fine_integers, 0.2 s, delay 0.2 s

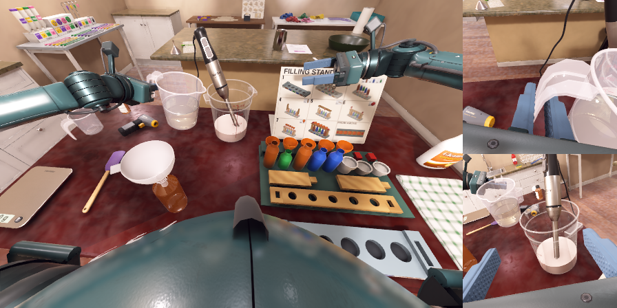R 607 -177 321, 23 94 -26, 97 -24 0, 100. L 583 309 272, 92 -10 -38, -19 -96 -20, 12. Base. Head 5 50. Camera 107 7 515, 64 6 -76, 9 -100 0
60737,-17725,32071,-16028,-12567,-12225,10000,58345,30930,27238,-25300,4257,-17075,1227,0,0,0,868,8680

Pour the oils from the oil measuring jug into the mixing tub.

60685,-17749,32113,-16023,-12571,-12233,10000,59063,32957,31478,-24190,874,-16060,0,-1,22,1,868,8672
